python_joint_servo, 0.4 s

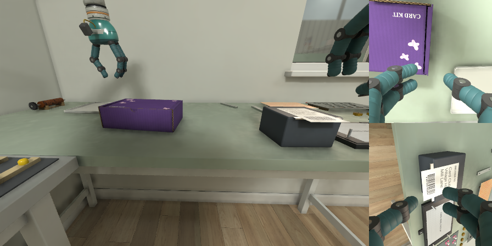R joints 110 60 -67 126 67 -83 64, 506 -57 962, 53 17 -83, 71 43 55, 32, tips 0 -25 145, 12 24 146, -12 24 146. L joints 92 105 -62 88 101 -88 -58, 485 530 967, 10 4 -99, -39 92 -1, 34, tips 0 26 145, 12 -25 147, -12 -25 147. Torso joints 396. Base. Head 31 19. Camera 177 48 964, 81 49 -33, 52 -85 0
right.servo_j([1.928, 1.044, -1.171, 2.206, 1.167, -1.453, 1.120])
right.gripper.move(0.032)
right.move_thumb(0.000, -0.025, 0.145)
right.move_index(0.012, 0.024, 0.146)
right.move_middle(-0.012, 0.024, 0.146)
left.servo_j([1.598, 1.826, -1.075, 1.538, 1.770, -1.541, -1.015])
left.gripper.move(0.034)
left.move_thumb(0.000, 0.026, 0.145)
left.move_index(0.012, -0.025, 0.147)
left.move_middle(-0.012, -0.025, 0.147)
torso.move(0.396)
base.move(0.000, 0.000, 0.000)
head.move(0.547, 0.334)

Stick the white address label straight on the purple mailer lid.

right.servo_j([1.647, 1.255, -1.191, 2.403, 0.780, -1.141, 1.186])
right.move_index(0.012, 0.023, 0.146)
right.move_middle(-0.012, 0.023, 0.147)
left.servo_j([1.599, 1.825, -1.075, 1.537, 1.769, -1.542, -1.016])
left.move_thumb(0.000, 0.025, 0.145)
left.move_index(0.012, -0.025, 0.146)
left.move_middle(-0.012, -0.026, 0.146)
base.move(0.000, 0.000, -0.001)
